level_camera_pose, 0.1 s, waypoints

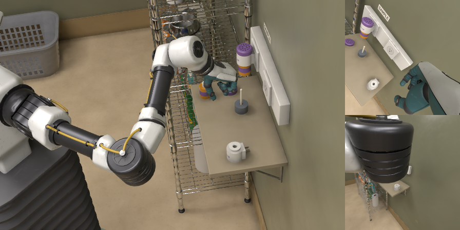R 34 1120 1197, -4 100 -5, 89 6 45, 13, tips 15 27 124, 15 67 125, 6 43 75, -10 40 66, -21 39 59. Base. Camera 1457, -6 70 71, 100 9 0
R509780549496600495589506545013t500500500i500500500m500500500r500500500l500500500 B500500500

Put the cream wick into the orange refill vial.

R512788554501599490567507574015t500499500i500501500
